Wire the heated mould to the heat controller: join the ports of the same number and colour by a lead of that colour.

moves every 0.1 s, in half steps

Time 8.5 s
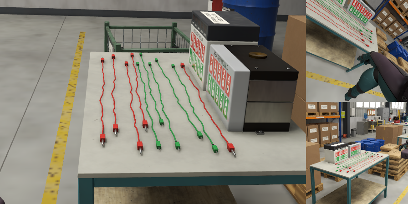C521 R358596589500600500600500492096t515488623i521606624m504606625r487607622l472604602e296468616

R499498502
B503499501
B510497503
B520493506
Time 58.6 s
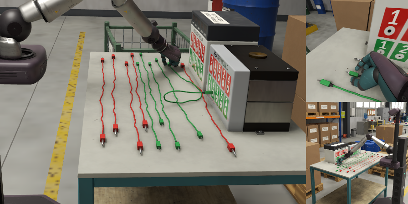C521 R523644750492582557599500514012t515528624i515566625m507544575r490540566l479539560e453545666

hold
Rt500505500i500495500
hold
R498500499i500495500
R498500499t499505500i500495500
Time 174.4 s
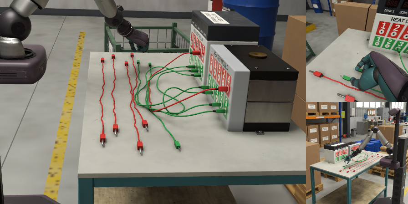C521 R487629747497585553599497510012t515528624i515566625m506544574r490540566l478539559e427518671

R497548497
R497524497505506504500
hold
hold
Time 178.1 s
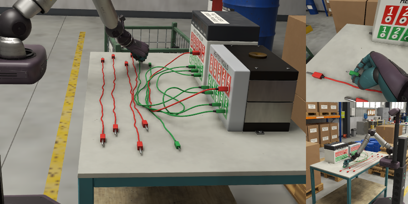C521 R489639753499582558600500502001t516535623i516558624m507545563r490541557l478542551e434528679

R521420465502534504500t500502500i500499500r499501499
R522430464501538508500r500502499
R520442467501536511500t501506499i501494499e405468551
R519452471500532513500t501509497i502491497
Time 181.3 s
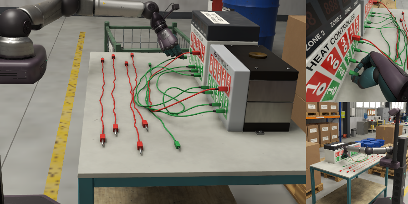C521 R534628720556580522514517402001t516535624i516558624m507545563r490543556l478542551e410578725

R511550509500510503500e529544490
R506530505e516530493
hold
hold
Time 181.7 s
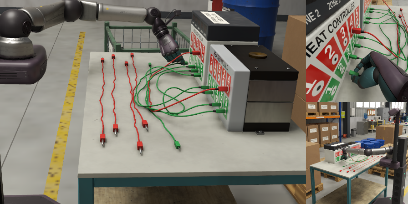C521 R535633722556581520510517402001t516535624i516558624m507545563r490543556l478542551e414583724

hold
R503494497499496507500t501507498
R508492496500492513500
R511492496500492513500
R513496497
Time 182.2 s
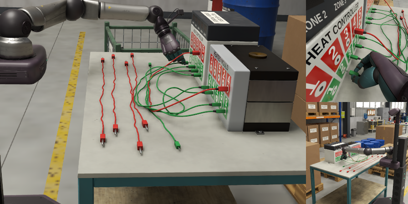C521 R536633721551583521512517402001t516535624i516558624m507545563r490543556l478542551e417581722

R511498499
R511498499
R512498502
R513498500
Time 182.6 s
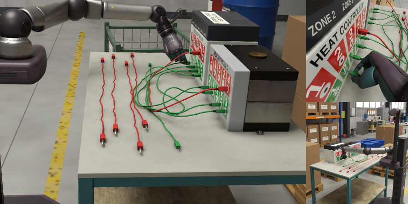C521 R538633722550584521513517402001t516535624i516558624m507545563r490543556l478542551e420581721

hold
Rt501509497i501492498
Rt503510497i502490497
Rt503512496i502488496
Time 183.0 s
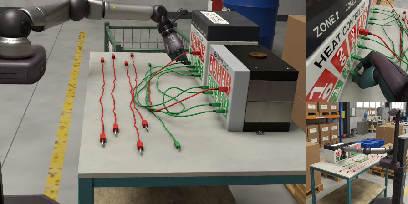C521 R539633722549584521513517402001t515536623i516559625m507545563r490543556l478542551e421581720

Rt503513495i502485494
Rt504515495i503483494
R507496501t505525489i505474488
R515494507t505530485i506470484
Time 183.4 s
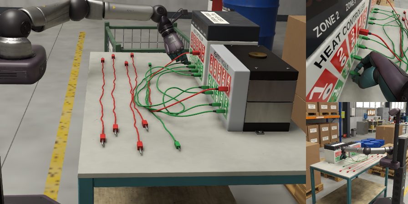C521 R539633722549584521512517402000t516537623i516558625m507545563r490543556l478542551e421581720

R525494511t505531484i506469483
R530496507
R529498506t506530485
R525498505t506529485
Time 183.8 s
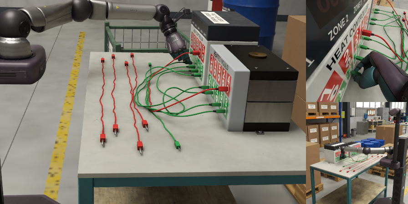C521 R542632723549585521512517402000t511539622i516559625m507545563r490543556l478542551e425582718

R515500504
R504502498
R498502496
hold
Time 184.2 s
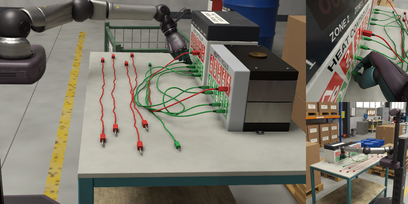C521 R542632722549584521512517402000t510539622i516559625m507545563r490543556l478542551e425581718

hold
hold
hold
Rt504516494i503482493
Rt499500500i500499500
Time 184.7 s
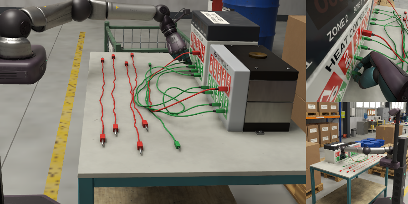C521 R542632722549584521512517402000t511539622i516559625m507545563r490543556l478542551e424581718

Rt500498500i500502500
Rt501497500i500503500
hold
hold
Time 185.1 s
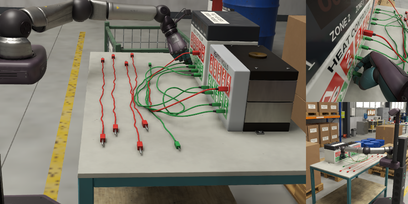C521 R543633722550584521513517402003t510535622i516562625m507545563r490543556l478542551e425581718

R490498497i499499500
R477500496500502500500i500499500
R467502493i500499500
R462504492499504502500
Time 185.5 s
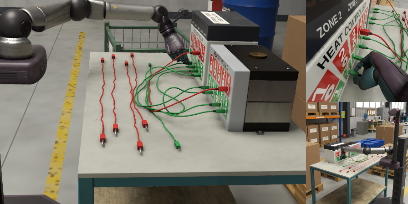C521 R539633722550584521512517402003t511535622i516562625m507545563r490543556l478542551e422581720

R467502493
hold
R490500497500502500500t501498500m500500502r500499502l500499501
Rt502496501i499501500m500499505r500500504l501498503
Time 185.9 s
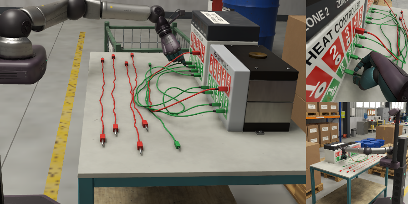C521 R536633721550585520511517402004t511535622i516562625m507545563r490543556l478542551e418581722

Rt503496501m500499504r500499503l501497504
Rt503497501i499502500m500499507r500498506l501499505
Rt502502501i500496500m499500508r500498507l500499506
hold
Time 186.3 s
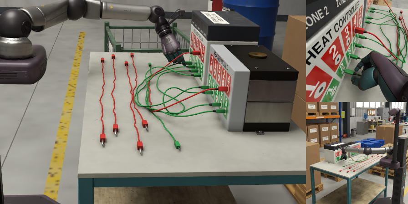C521 R536634721550585520510517402006t514532624i515562625m506543572r490540564l479539558e418581722

R498500496
Rt501504500i501495500m500500501
hold
R498498499t500504500i500496500
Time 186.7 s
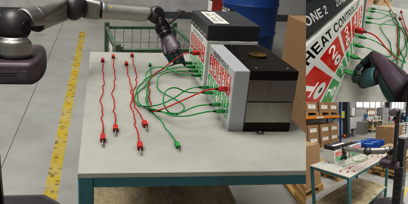C521 R536634721550585520510517402000t515535624i516557626m506543574r490540566l478539560e418581722

Rt500499500
Rt501509497i502490496m500500498r500500499l500500499
Rt502516494i503483493m500500497r500500497l501500497
Ri503485493m500500497
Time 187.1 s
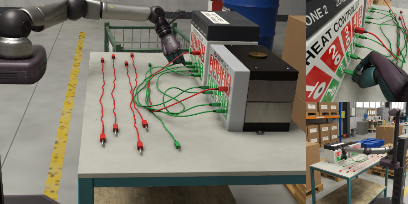C521 R536634721550585520510517402000t515537624i516554625m506544572r490540564l479539558e418581722

Rt502517494i503483493m500500497r500500497l501501497
R501496498t502515495i503485494m500500497r500500497l501501497
R506496502t502517494i503484493m500500497
R512494505t502520492i503480491m500500497r500500497l500500498
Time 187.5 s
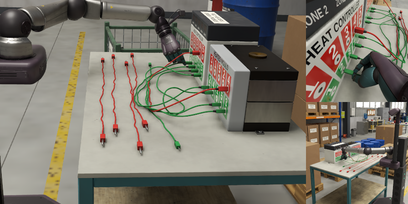C521 R536634721549585519510517402000t515538624i518555625m506544569r490540561l479540555e418581722

R518494507t503523490i504476488m500500497r500500497l500500498
R522494508t503526488i504472486m500500497l500500498
R525496508t504529486i505470483m500500497r500501497l500501498
R525498505t505532483i507467480m500500497
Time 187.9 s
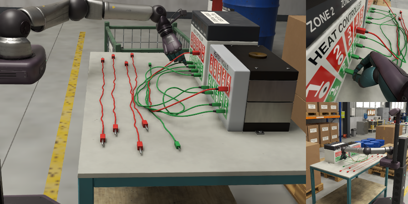C521 R537634722549585519509517402000t514540623i516556625m506544565r490541558l479540552e421581720

R519496505i507465480l500501499
R513496503m500501498r499501499l500501499
R503496497e488506505
R498498493
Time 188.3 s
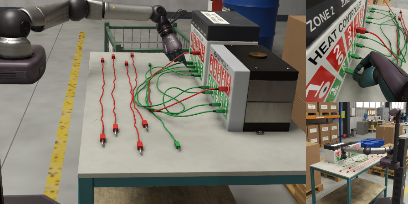C521 R537634722549585519509517402000t514540623i516556626m506545563r490542556l478541551e421581720

Rt505531484r500502499
hold
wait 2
Rt504529486i506469483m500500501r500500501
Rt502514494i503484492m500498503r500499502l500499501
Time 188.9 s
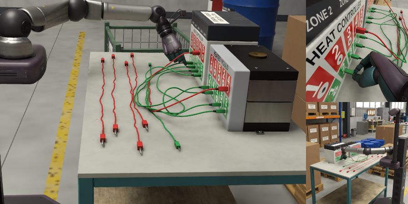C521 R537634722549585520510517402000t515539623i516555625m506545563r490543556l478541551e420582721

Rt501496500i500504499m500500506r500498505l501498505
Rt500489501i499511500m500499507r500498509l501498508
Rt501488501i499512500r500498507
Rt501489501i499511501m500500502
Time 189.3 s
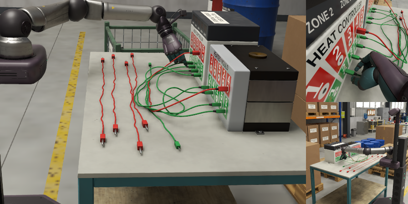C521 R538633722550585520510517402010t515529624i515565625m506543571r490540565l479539559e420582721

R497498497t500496500i499503500m500500502r500500502
Rm500500502l500500501
Rt500502500i500498500m500500503r500500501
Rt500501500
R488490495m500500502
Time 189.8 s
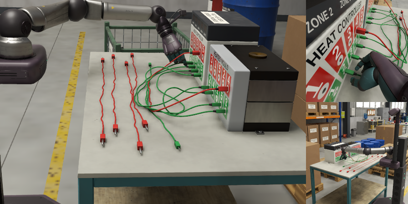C521 R537633722550585520510517402013t515527624i515566625m507543573r490540566l479539560e420582721

R468474491
R449454489500492497500
R438432487498482496500
R436424486496470492500
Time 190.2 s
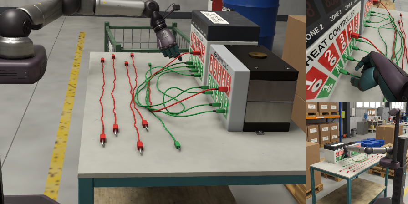C521 R531628721550584522514517402012t515527624i515566625m507543574r490540566l479539560e411577725

R442422485493464486500
R448432490490460484500e404456518
R453446497488458480500
R456460505485458477500
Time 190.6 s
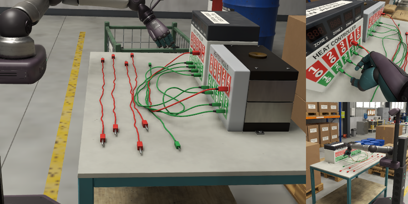C521 R521615720551580530540509409012t515527624i515566625m507543574r490540566l479539560e395568728

R458474512485460477500
R462484518484460479500
R461492522483458480500
R463498526484456482500
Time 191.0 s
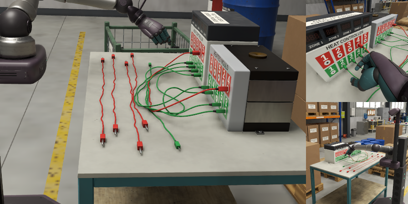C521 R515613723553577535561495421012t515527624i515566625m507543574r490540566l479539560e383563728

R460504529486456486500
R463510532490454494500
R463514534490454499500
R465518533493454505500
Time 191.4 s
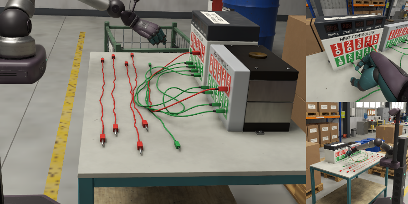C521 R509615729545578543579488440012t515527624i515566625m507543574r490540566l479539560e381547722

R466522534497452510500
R470522532500452513500
R474522531503452515500
R478524529503452515500
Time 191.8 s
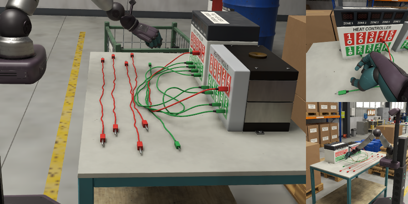C521 R504620734526581552593494463012t515527624i515566625m507543574r490540566l479539560e399523701

R481532526503452515500
R487544518503452513500
R494558510504452508500
R497564503502456504500
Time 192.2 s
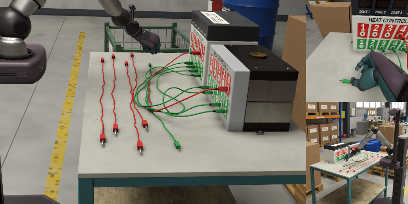C521 R501628738507582557599500489012t515527624i515566625m507543574r490540566l479539560e421518680

R501558498502464501500
R500544497503474500500e573536441
Re543524468
R497512497
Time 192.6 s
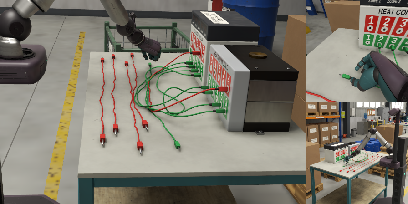C521 R501635738499582558600499503012t515527624i515566625m507543574r490540566l479539560e435524668

hold
hold
hold
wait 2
R498510514499498502500
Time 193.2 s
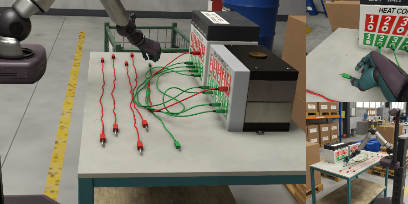C521 R501635738498582558600500503012t515527624i515566625m507543574r490540566l479539560e436524668

R498520530
R498532540
R496536536498498499500
R497534526
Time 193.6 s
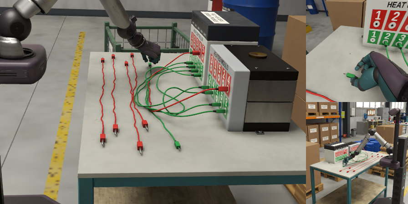C521 R501640743497582557600500505012t515527624i515566625m507543574r490540566l479539560e438528673

R497532513
R498522506500500500500
hold
hold
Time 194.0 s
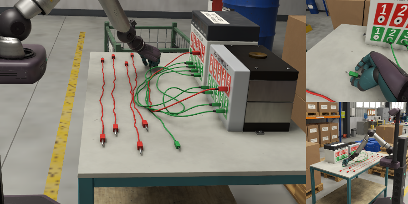C521 R501644745497582557600500505012t516527624i515566625m507543574r490540566l479539560e439531676

Rt499502500i500497500
Rt500507498i501492498m500500498r500500498l500500498
Rt500512497i501488497m500500497r500500497l501500497
Rt500517495i502484495m500500497
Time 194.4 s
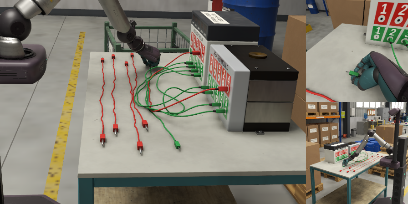C521 R501644745497582557600500505002t517534622i516558624m507543572r490540564l479539558e439531676

Rt500515496i502487496m500500497r500500497l501501497
Ri502487495m500500497r500500497
Rt500514496i502487495m500500497l500500498
Rt500515495i502486495m500500497r500500497l500500498
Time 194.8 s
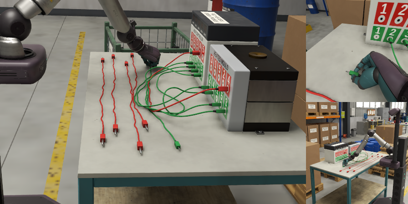C521 R501644745497582557600500505000t517535623i516557624m507543568r490540561l479540555e439531676

Rm500500497l500500498
Ri502485495m500500497r500501497l500501498
hold
Rt501516495i503485494m500500497r500501498l500501498
hold
R498496499
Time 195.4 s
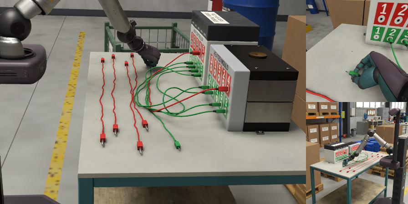C521 R501644745497582557600500505000t517535623i517557624m507544564r491541557l479541552e439531676

R500474497500504500500t500516494m500501499r499501499l500501499
R500450494502508501500
R499428489503522503500t500510496i501490496
R500420482503534505500t501505498i500495498m500501499r500501499
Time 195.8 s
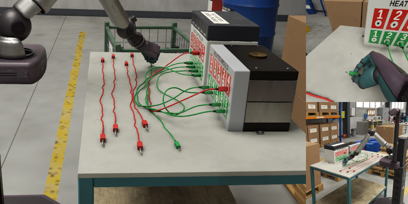C521 R501638745499582557600501500000t516536623i517557625m507544563r490542556l478542551e434527677

R500420482504542508500
R501422480504544511500t501506498i500494498
R503426481506544515500t501509498i501492497r500501500
R505428481506544518500t501511497i501490496m500500501
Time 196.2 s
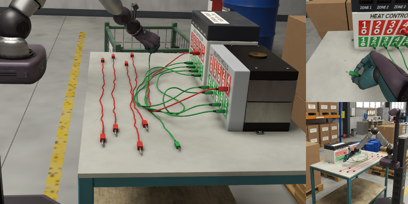C521 R502626742508581558597507476002t516535623i516558624m507545562r490543556l478542551e416520687

R507428482506544521500t501513496i502488495
R507432485508542522500t502514495i503486495
R509436484506542524500t502516494i503484494
R514440483505542522500
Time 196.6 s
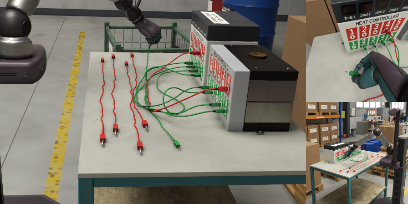C521 R503615739512580559587520454000t516536623i517557624m507545563r490543556l478542551e400521698

R518446481502544523500t502514495i501485494
R524452481499544520500t502512496i501487495
R530458480499544517500t502510497i502489496
R536466478497546513500t502508498i502491497m500500499
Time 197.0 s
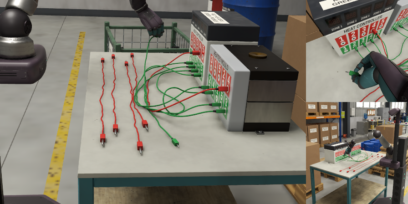C521 R507607736517581556570530435001t516536623i516557624m507545563r490543556l478542551e396527706

R546476479495546509500t502505498i501494498
R555486478493548505500
R561500480493546499500t501506498
R562512482491546495500
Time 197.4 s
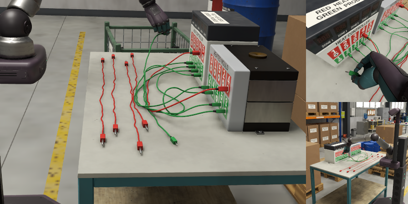C521 R517604733528584547548530418002t516535623i516557624m507545562r490543556l478542551e401537713

R560530488492544491500
R556544495492542488500
R544558503492536485500
R532564509490528484500
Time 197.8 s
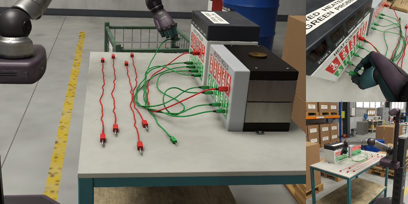C521 R527611732542584534528524407002t516535623i516557624m507545562r490543556l478542551e409552719

R522568511492522485500
R517570511493518486500
R515570513496516489500
R514568514498516493500
